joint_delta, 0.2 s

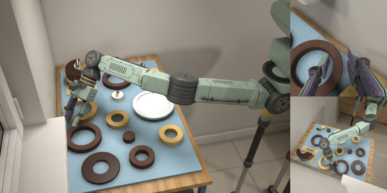R joints -3 105 108 58 -68 -87 84, 960 -154 80, 52 47 -71, 67 -75 0, 34. Torso joints 617. Base. Camera 877 737 943, -17 -73 -66, -97 23 0

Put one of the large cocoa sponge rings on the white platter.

R496497500507503502494500 B500500500
